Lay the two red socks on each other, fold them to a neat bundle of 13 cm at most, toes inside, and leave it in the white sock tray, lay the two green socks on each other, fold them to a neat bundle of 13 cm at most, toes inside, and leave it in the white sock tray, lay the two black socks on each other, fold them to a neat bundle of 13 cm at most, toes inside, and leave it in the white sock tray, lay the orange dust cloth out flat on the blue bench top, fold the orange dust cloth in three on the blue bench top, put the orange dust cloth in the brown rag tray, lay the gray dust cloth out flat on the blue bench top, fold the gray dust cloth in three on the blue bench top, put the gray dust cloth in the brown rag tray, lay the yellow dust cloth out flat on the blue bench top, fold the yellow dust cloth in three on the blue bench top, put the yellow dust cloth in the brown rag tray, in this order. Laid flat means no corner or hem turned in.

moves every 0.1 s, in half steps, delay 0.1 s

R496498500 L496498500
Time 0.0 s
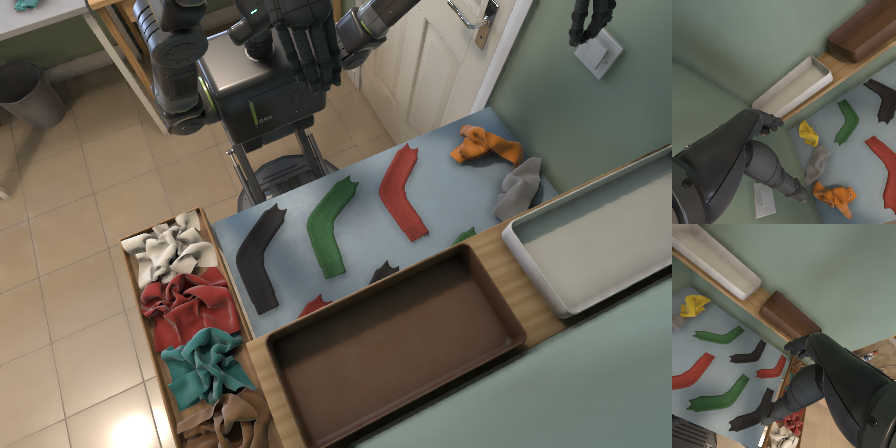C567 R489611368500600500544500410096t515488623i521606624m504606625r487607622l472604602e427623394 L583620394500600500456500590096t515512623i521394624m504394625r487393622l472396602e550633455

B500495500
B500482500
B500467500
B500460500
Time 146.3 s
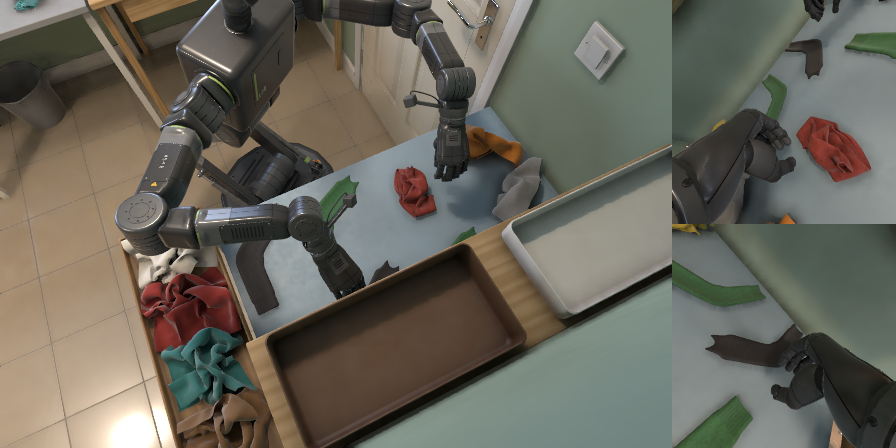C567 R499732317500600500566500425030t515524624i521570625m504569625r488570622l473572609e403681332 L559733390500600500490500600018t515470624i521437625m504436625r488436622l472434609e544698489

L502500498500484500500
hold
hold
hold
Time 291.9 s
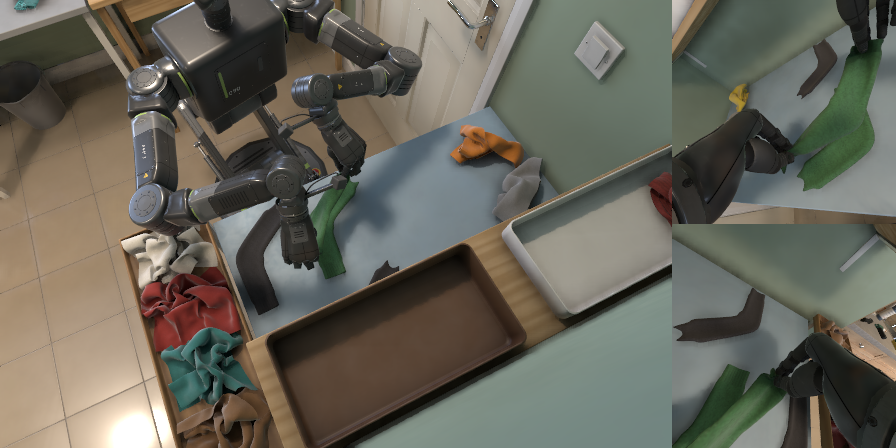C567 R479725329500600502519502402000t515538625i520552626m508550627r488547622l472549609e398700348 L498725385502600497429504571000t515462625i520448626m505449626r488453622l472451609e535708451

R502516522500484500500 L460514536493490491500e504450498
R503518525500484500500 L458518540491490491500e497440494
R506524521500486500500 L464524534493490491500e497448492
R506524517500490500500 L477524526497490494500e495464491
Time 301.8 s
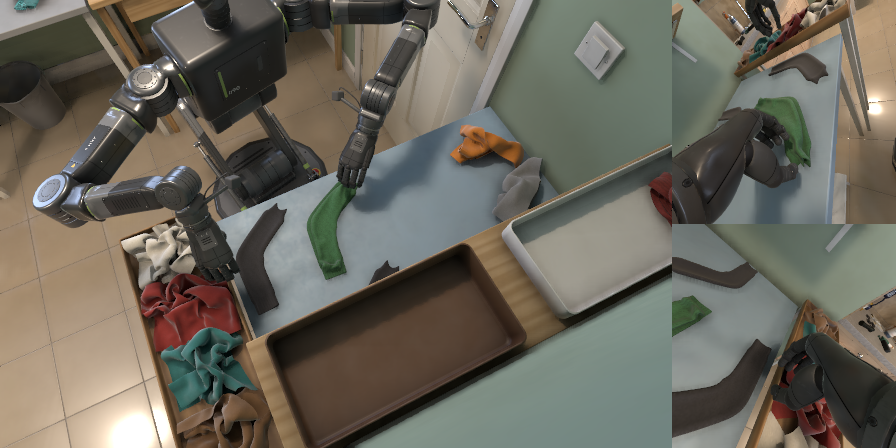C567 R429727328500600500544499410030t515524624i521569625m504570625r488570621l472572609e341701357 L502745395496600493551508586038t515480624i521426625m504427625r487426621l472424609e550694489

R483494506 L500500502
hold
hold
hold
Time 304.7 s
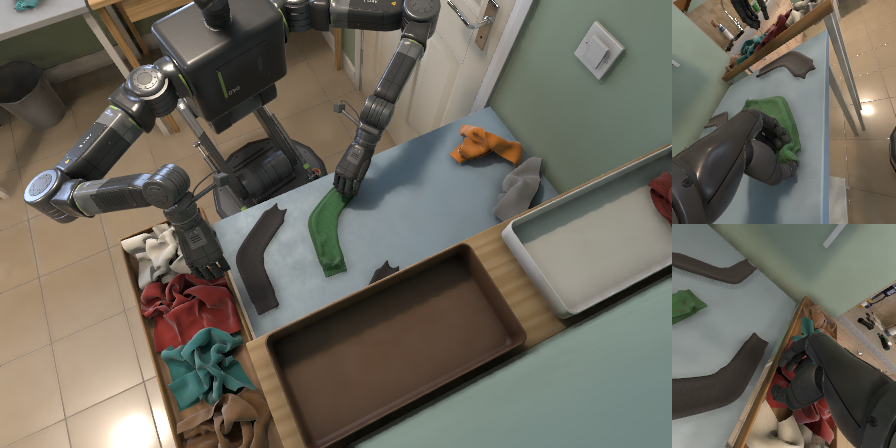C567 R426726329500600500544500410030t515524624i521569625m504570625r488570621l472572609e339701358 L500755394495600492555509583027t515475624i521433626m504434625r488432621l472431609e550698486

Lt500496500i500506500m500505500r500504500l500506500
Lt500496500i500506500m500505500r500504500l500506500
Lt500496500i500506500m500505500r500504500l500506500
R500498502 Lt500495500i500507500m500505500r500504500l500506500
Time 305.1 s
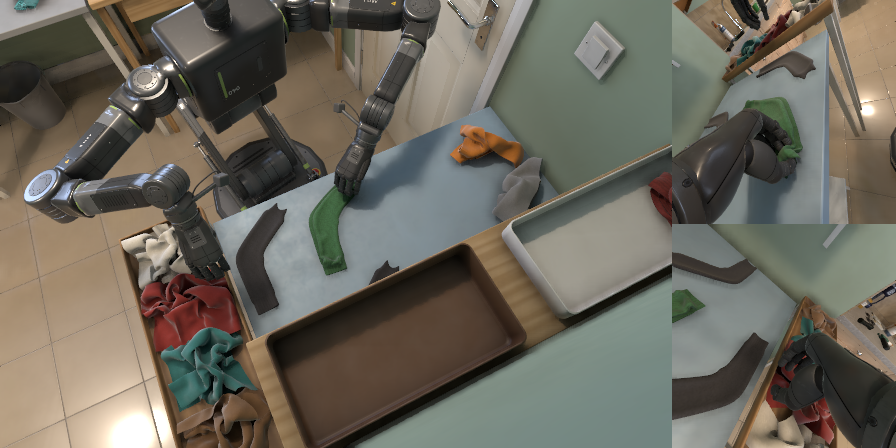C567 R426726329500600500544500410030t515524624i521569625m504570625r488570621l472572609e339700358 L500755394495600492555510583018t515472624i521439626m504439625r488436621l472437609e550698486

Lt500495500i500507499m500505500r500504500l500506500
Lt500495500i500507499m500505500r500504500l501506500
Lt500495500i500507499m500505500r500504500l501506500
Lt500494500m500505500r500504500l500506500
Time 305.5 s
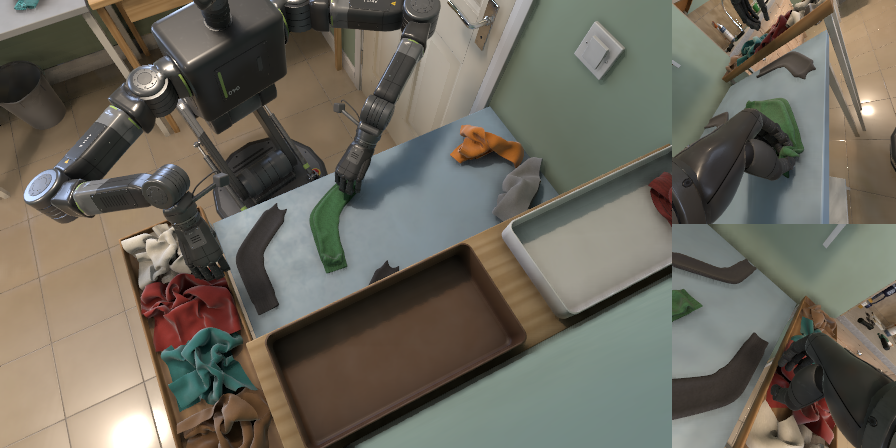C567 R426726329500600500544500410030t515524624i521569625m504570625r488570621l472572609e339701358 L500755394495600492555510583008t515468625i522445626m504444626r488441621l472444610e550698486

Lt500493500i499507499m500506500r500504500l500506500
Lt500492499i499507498m500506499r500504500
Lt500496499m500507499r500504500
Lt501488497i499507498m501504499r500508500
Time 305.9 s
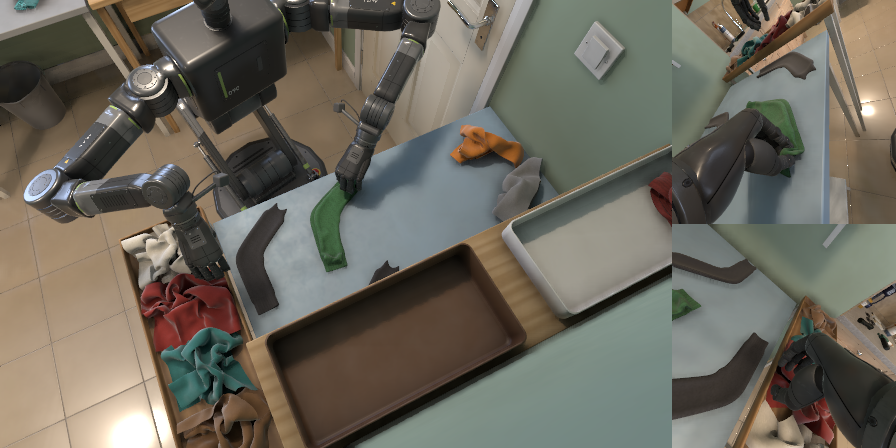C567 R426726329500600500544500410030t515524624i521569625m504570625r488570621l472572609e339701358 L500755394495600492555510583003t515466626i521448626m503449626r487447621l472451610e550698486

Lt502476492i499512495m501505497
Lt504466485i498518492m501507495
Lt504465484i498519491m501509495
hold
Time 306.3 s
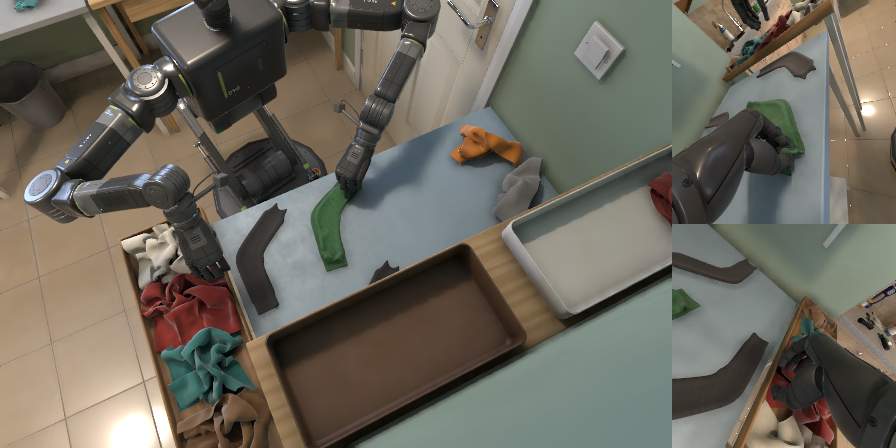C567 R426726329500600500544500410030t515524624i521569625m504570625r488570621l472572609e339701358 L500755394495600492555510583000t514463625i521447626m504449625r487453621l472451610e550698486

L500504502500500500500
L498504500
L496504498
L496504498498500502500
L496502498
L496502498
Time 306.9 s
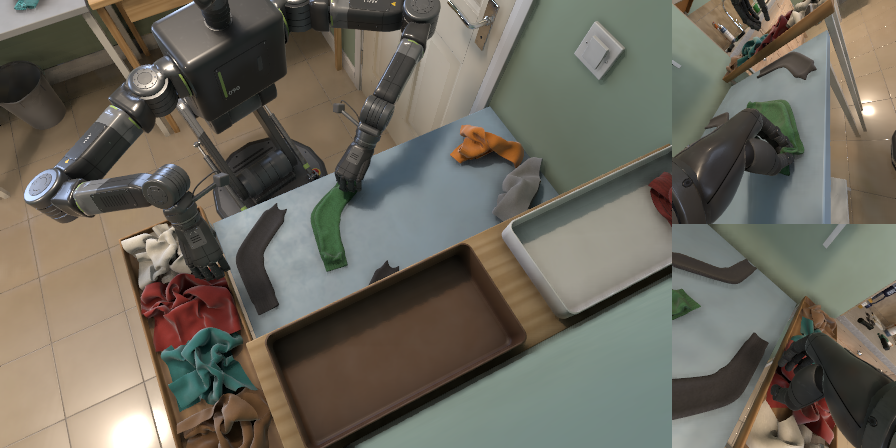C567 R426726329500600500544500410030t515524624i521569625m504570625r488570621l472572609e339701358 L499755393495599491555511583000t514463625i521447626m505449626r487453621l472451610e550698486

L494504495498500502500
L494504495
L494502497498500502500
L496502498498500502500
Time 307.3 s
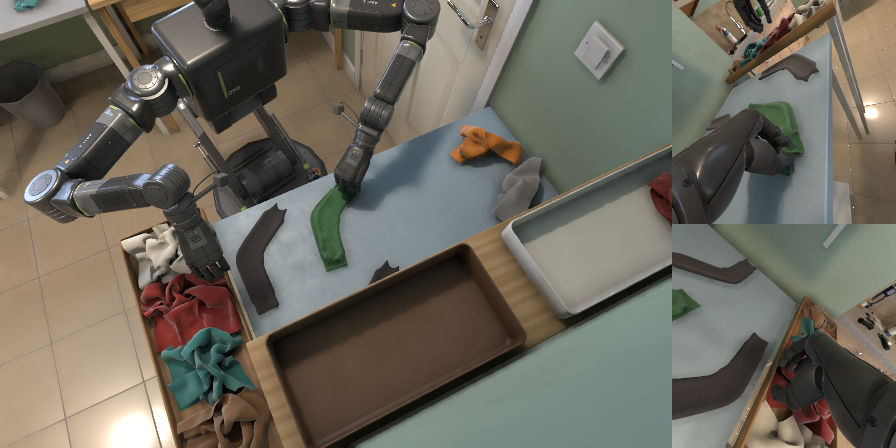C567 R426726329500600500544500410030t515524624i521569625m504570625r488570621l472572609e339701358 L499755392493599489555513583000t514463625i521447626m505449626r487453621l472451610e549699485

L496502498496502504500
L496502498496502504500
L496502498494500503500
L496502498493500505500
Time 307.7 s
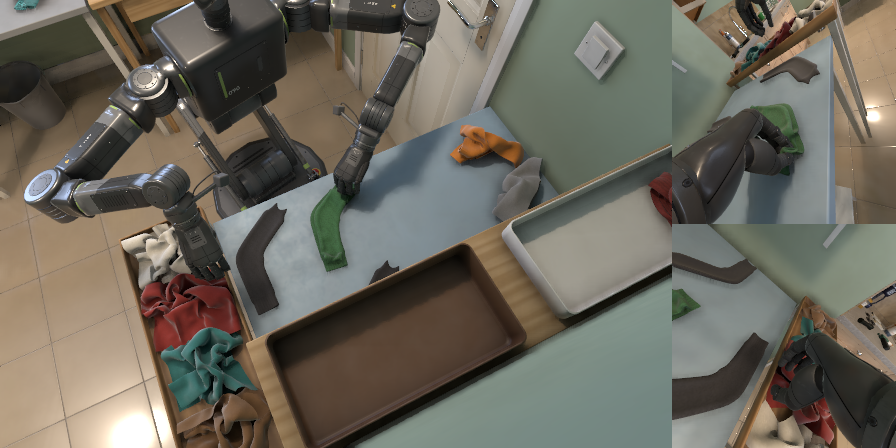C567 R426726329500600500544500410030t515524624i521569625m504570625r488570621l472572609e339701358 L498755390491599487555516582000t514463625i521447626m505449626r487453621l472451610e549700485

L496502498493500505500
hold
hold
hold
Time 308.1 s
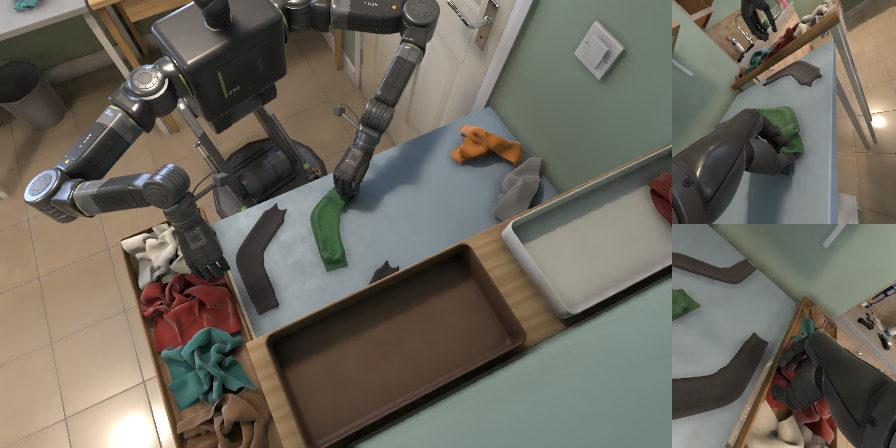C567 R426726329500600500544500410030t515524624i521569625m504570625r488570621l472572609e339701358 L497755390489598483554520582000t514463625i521447626m505449626r487453621l472451610e550701486

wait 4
L500498504502500498500
L501492506
L501484506504500496500
L503478506507500495500
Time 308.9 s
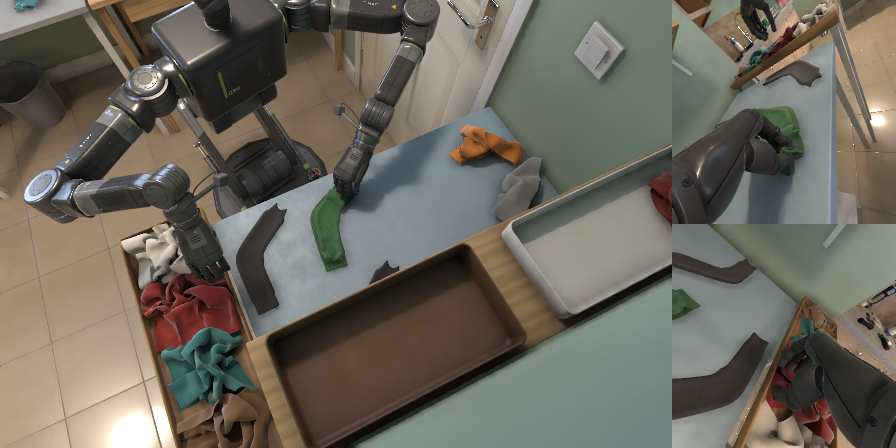C567 R426726329500600500544500410030t515524624i521569625m504570625r488570621l472572609e339701358 L497754390490598484554519582000t514462625i521447626m505449626r487453621l472451610e550701486

L500476502509500493500
L498476500511500493500
L494478495513500493500
L493478493513500491500
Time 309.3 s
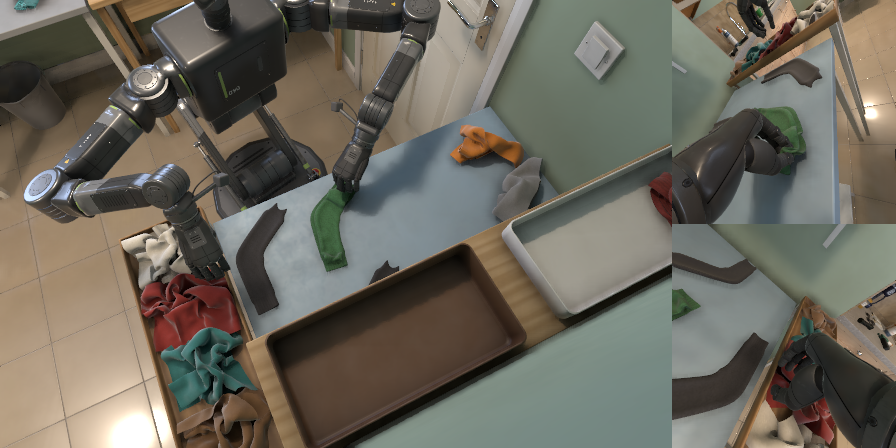C567 R426726329500600500544500410030t515524624i521569625m504570625r488570621l472572609e339700358 L497749390495600492555510583000t514463625i521447626m505449626r487453621l472451610e549696482

L493480491513500491500
L491480491513500491500
L491486491511500491500
L495488493509500493500
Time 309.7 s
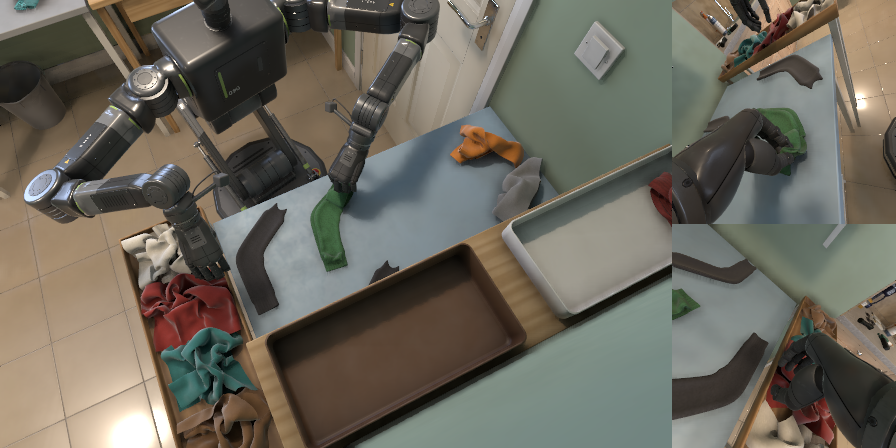C567 R426726329500600500544500410030t515524624i521569625m504570625r488570621l472572609e339701358 L496746388500600500555500583000t514463625i521447626m505449626r487453621l472451610e548693477

L496494498
hold
hold
hold
hold
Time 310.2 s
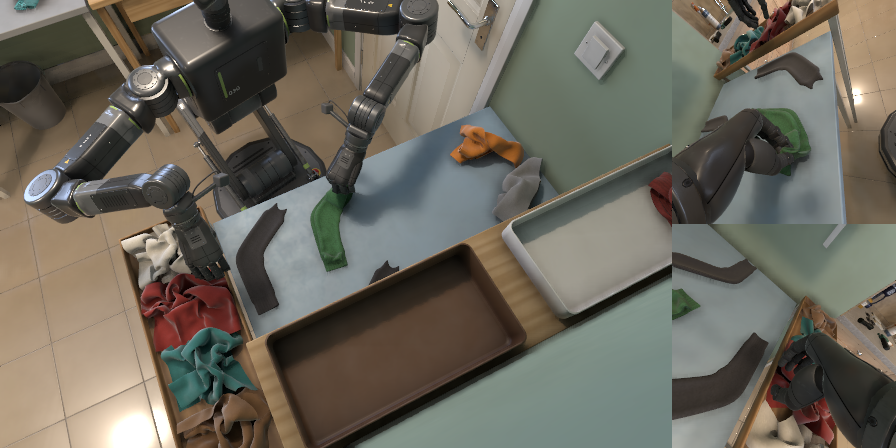C567 R426726329500600500544500410030t515524624i521569625m504570625r488570621l472572609e339700358 L495745388502600503555496583000t514463625i521447626m505449626r487453621l472451610e546690474

hold
L502498504
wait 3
L498492498504498496500
L495486491509496495500e487474472
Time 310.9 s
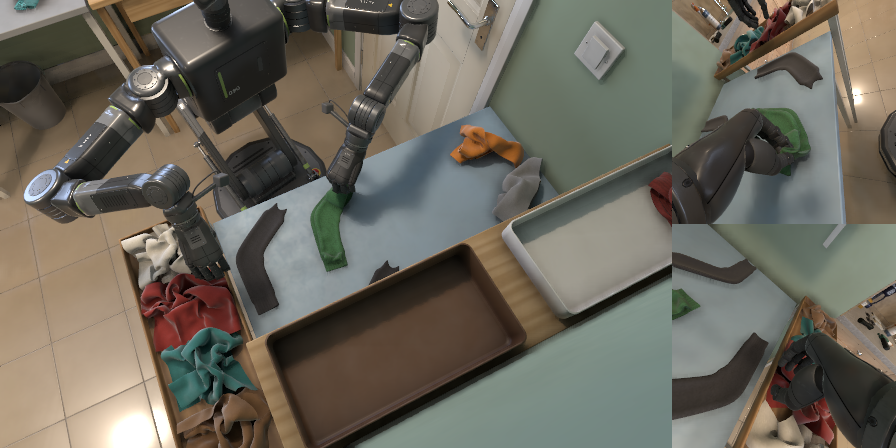C567 R426726329500600500544500410030t515524624i521569625m504570625r488570621l472572609e339701358 L496745388503600504555495583000t514463625i521447626m505449626r487453621l472451610e546690473

L490480485513494491500
L486478478517492490500
L485484474519490488500
L485488472517490488500
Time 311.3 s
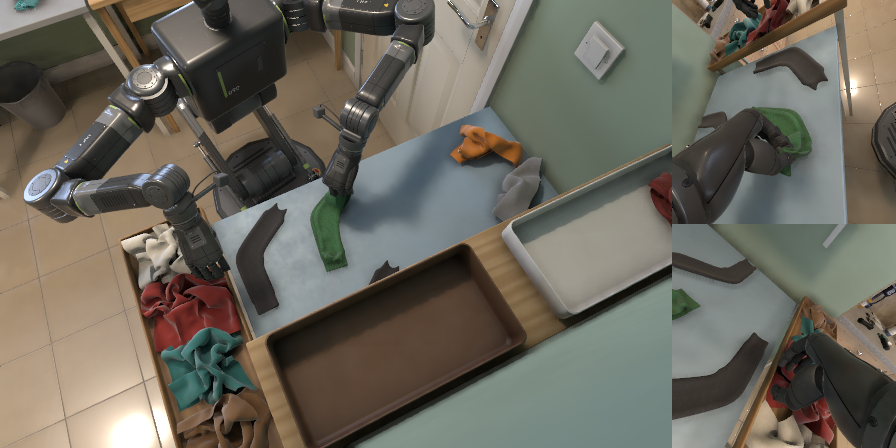C567 R426726329500600500544500410030t515524624i521569625m504570625r488570621l472572609e339700358 L494742384508599513551485585000t514463625i521447626m505449626r487453621l472451610e543685467

L485494470517488490500
L485494468517486490500
L488498466517484492500
L489498467515486492500
